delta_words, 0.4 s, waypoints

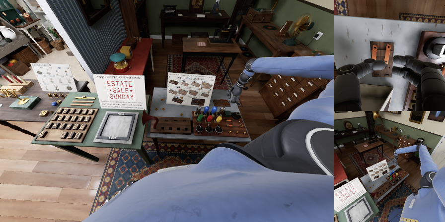R 587 796 691, -1 100 0, -4 0 -100, 15, tips 0 -20 158, 15 17 160, -15 17 160. Base. Head -20 54. Camera 883, 0 82 58, 100 1 0

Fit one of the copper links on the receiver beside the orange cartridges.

R right 2 down 21 away 12 tipaway 0 open 1t500500500i500502501m500502501 B500500500
